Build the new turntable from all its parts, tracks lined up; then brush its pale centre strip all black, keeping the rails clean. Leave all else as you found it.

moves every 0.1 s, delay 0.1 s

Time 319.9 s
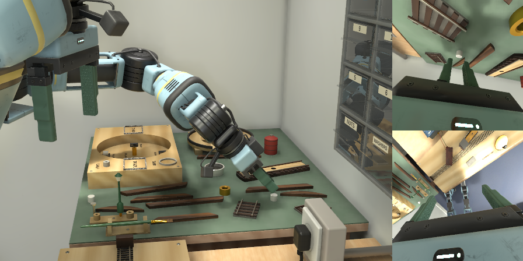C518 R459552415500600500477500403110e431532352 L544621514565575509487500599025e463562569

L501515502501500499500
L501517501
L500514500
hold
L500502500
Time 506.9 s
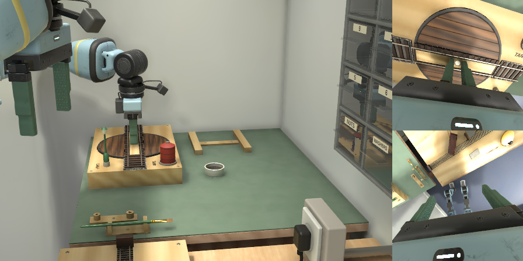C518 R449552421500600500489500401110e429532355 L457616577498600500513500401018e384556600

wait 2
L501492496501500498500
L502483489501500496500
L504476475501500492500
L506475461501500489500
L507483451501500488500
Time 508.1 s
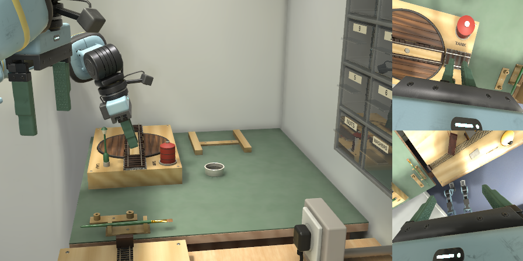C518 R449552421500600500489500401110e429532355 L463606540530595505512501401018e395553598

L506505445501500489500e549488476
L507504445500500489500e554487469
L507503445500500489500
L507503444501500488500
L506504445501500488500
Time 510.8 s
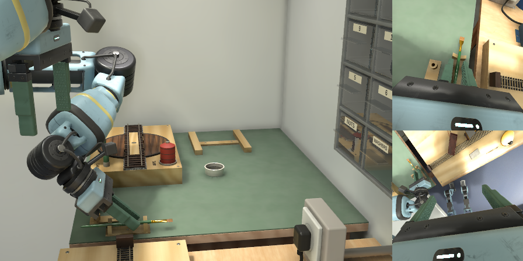C518 R449552421500600500489500401110e429532355 L470625479570570510513501401021e453559543

hold
hold
hold
hold
L500497500
L500494500
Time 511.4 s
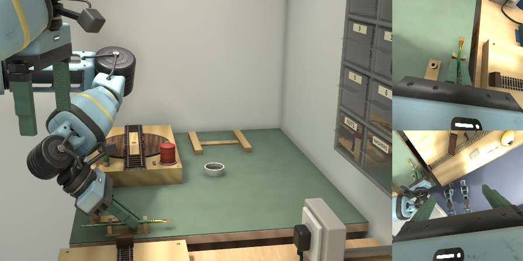C518 R449552421500600500489500401110e429532355 L470625479570570510513501401006e453559543

L500492500
L500492500
L500495500
hold
hold
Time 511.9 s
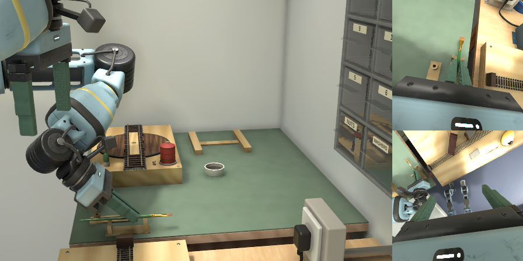C518 R449552421500600500489500401110e429532355 L470622479570570510513501401006e453557543

L503494506500497502500
L507488514499494505500
L513485525498490508500
L517486534498487510500
L520488539497486511500
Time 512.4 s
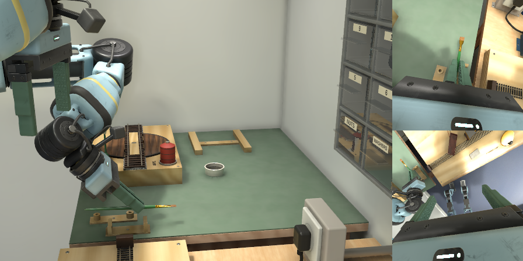C518 R449552421500600500489500401110e429532355 L474617487563576516524501403006e448552554

L521491541496486511500e481489534
L521493541496486511500e481491532
L521494541495486511500e482496526
L522495541495486510500e483497523
L522494540494486510500
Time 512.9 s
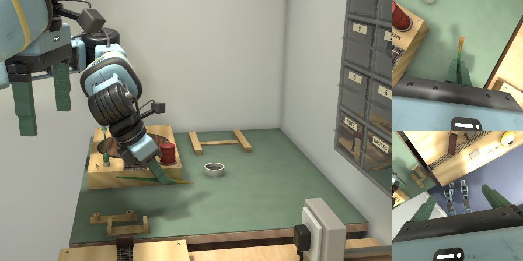C518 R449552421500600500489500401110e429532355 L485613509540589523549501413006e438549569

L522494540493486510500
L521495540493487509500
L522495540493486508500
L522496539493486508500
L519498533493488507500
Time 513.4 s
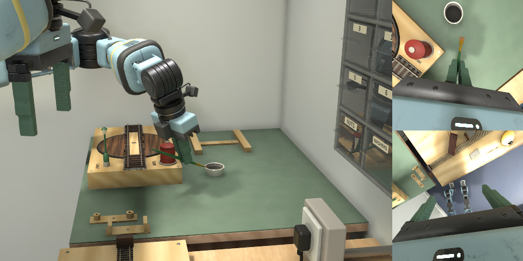C518 R449552421500600500489500401110e429532355 L497610531518597518570501428006e433549575

L515500527494491505500e499498501
L510502519496494503500
L506502511498496502500
L503503505499498501500
L502501502
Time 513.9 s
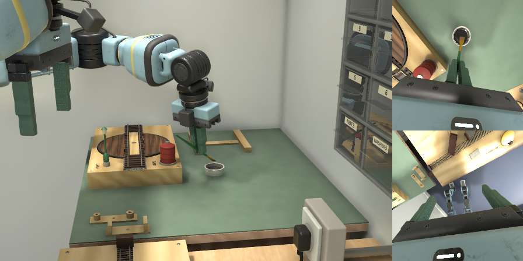C518 R449552421500600500489500401110e429532355 L503610542508599512578501438006e433549576

L501501502500499500500
hold
hold
hold
L501505499500500501500
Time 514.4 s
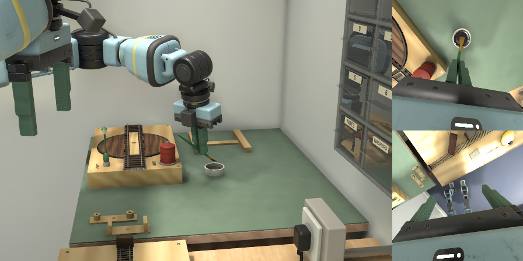C518 R449552421500600500489500401110e429532355 L504611543508599511579501439006e433550576

L501509499
L501511499
L500510499
L500509500
L500508500
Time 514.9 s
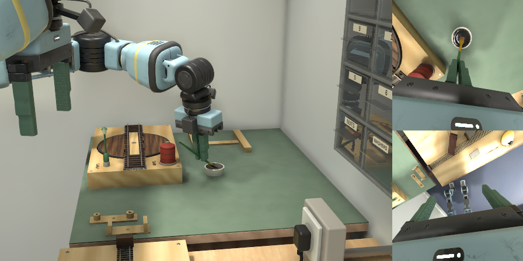C518 R449552421500600500489500401110e429532355 L504615542507599511579501439006e434551575

L500505500
L500501500
L500495500
L500491500
L500489500
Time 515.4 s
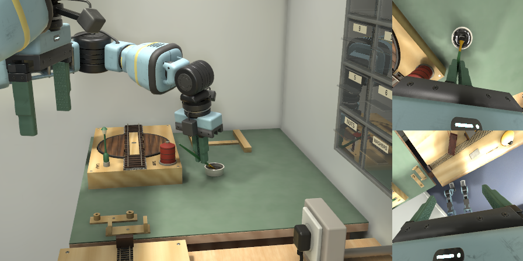C518 R449552421500600500489500401110e429532355 L504616543507599511579501439006e434552575

L500490500
L500493500
hold
hold
hold
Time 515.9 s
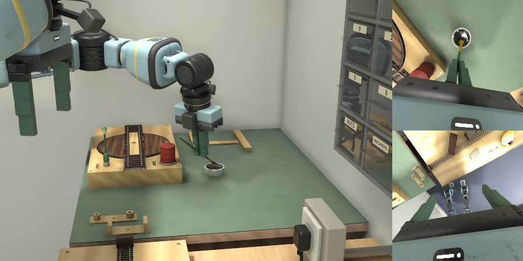C518 R449552421500600500489500401110e429532355 L504612543507599511579501439006e434551575

hold
hold
hold
L494493505499496501500
L486486511498491501500
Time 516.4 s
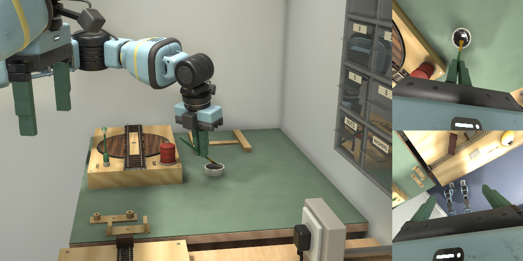C518 R449552421500600500489500401110e429532355 L504612543507599511580501440006e434551575

L475483521498486501500
L466484529497483502500
L462487533496482502500
L459490535497481502500
L458493535497481502500
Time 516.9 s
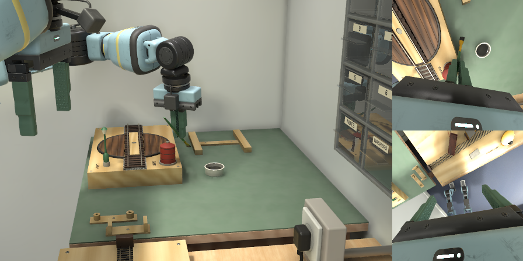C518 R449552421500600500489500401110e429532355 L487604556502600507594501465006e420550586

L459493534497481501500
L459494535497481501500
L460494535496481501500
L463497531496483500500
L469500526498486500500
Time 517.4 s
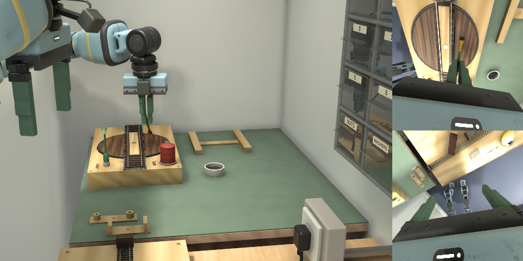C518 R449552421500600500489500401110e429532355 L465600575499600501600501500006e395553598

L479502518499490501500
L488502511499494501500e487505502
L495502505e493504501
L498502502500499500500e496503500
L499501501
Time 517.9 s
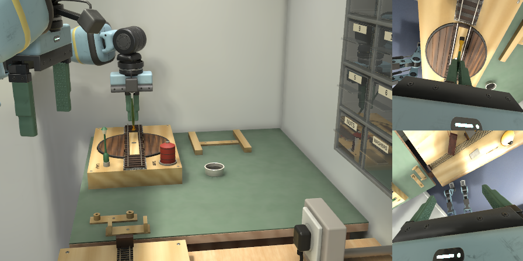C518 R449552421500600500489500401110e429532355 L457601582499600499599501513006e383556600

L499501501
hold
hold
L500504501
L500507502
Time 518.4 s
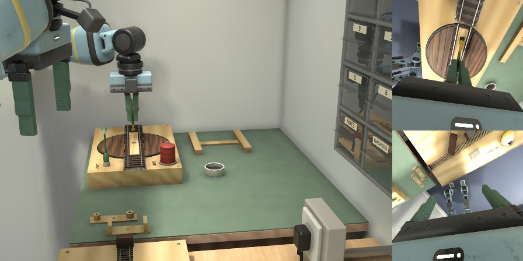C518 R449552421500600500489500401110e429532355 L456602582499600499599501514006e382556600

L499507504
L499506506
L499503508
L499501509
hold
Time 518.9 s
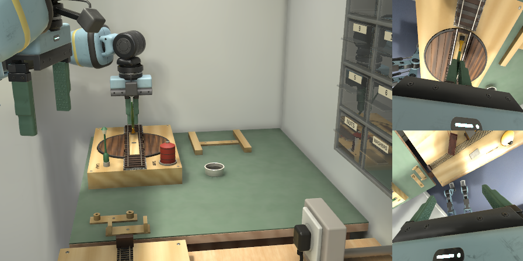C518 R449552421500600500489500401110e429532355 L456604585499600499599501514006e381556600

L500500500
L501500491
L503500482
L504500476
L504500473500499500500
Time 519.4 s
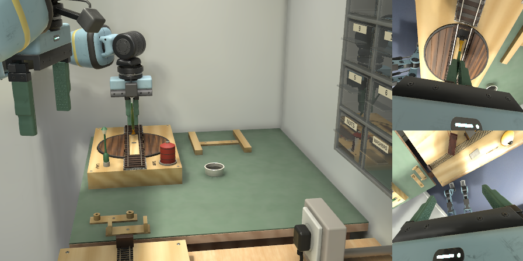C518 R449552421500600500489500401110e429532355 L457604581499600499599501514006e382556600

L504500471
L503500472
L503500477
L503500481
L502500483
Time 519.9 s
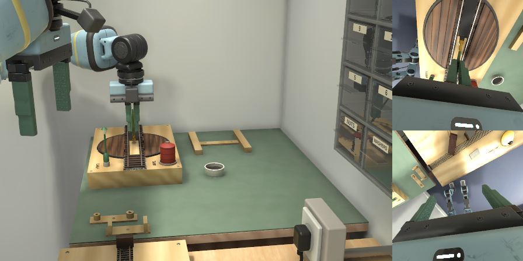C518 R449552421500600500489500401110e429532355 L459604567499600500599501515006e388555599

L502500484
L502500484e509496498
L503500483e510495497
L503500479e513496496
Re499500500 L503501475e516496495
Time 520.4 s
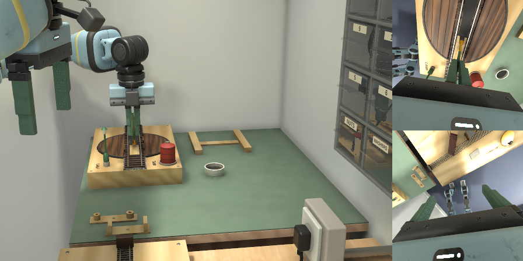C518 R449552421500600500489500401110e429531355 L460604558499600499599501515006e394553598

L504500473e518496495
L504499472e520496494
L503500474e518496494
L503500479e516496494
L502500488
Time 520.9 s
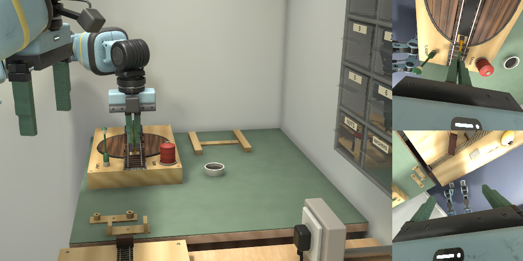C518 R449552421500600500489500401110e429531355 L462604544499600500599501515006e403551595

hold
L499500505
L499500510
L499496510
L499493509
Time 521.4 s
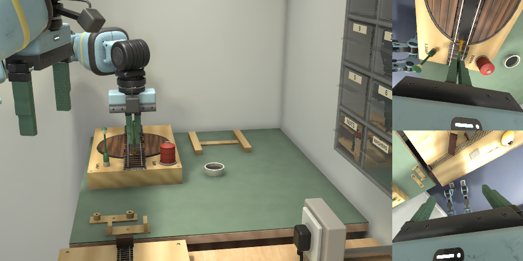C518 R449552421500600500489500401110e429532355 L462604545499600499599501515006e404551595

L499492506
L499494503
L500496501
hold
L500499500
